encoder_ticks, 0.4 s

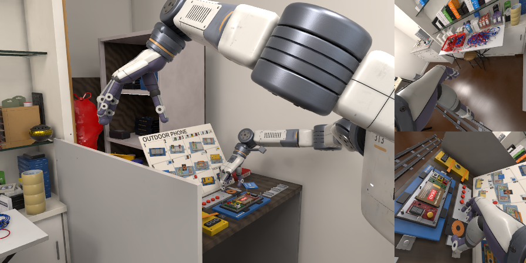R joints -40 69 41 70 111 -72 -75, 344 -665 845, 0 0 -100, 82 57 0, 45, tips 14 5 116, 15 87 118, 6 44 74, -10 40 66, -21 39 60. L joints 116 -2 -85 60 -102 89 -118, 618 -93 1225, 0 0 -100, -100 0 0, 96, tips 15 12 123, 21 -106 124, 4 -106 125, -13 -107 122, -28 -104 102. Torso joints 673. Base. Camera 498 531 1311, -1 -98 -18, -100 1 -1
1591,2834,2516,2842,3314,1231,1190,45,14,5,116,15,87,118,6,44,74,-10,40,66,-21,39,60,3369,2027,1082,2732,887,3064,701,96,15,12,123,21,-106,124,4,-106,125,-13,-107,122,-28,-104,102,673,0,0,2048

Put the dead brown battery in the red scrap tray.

1498,2686,2664,3126,3055,1355,1646,40,15,9,115,15,85,117,6,44,74,-10,40,66,-21,39,60,3370,2028,1082,2734,887,3064,702,96,15,12,123,21,-106,124,4,-106,125,-13,-107,122,-28,-104,102,673,0,0,2048
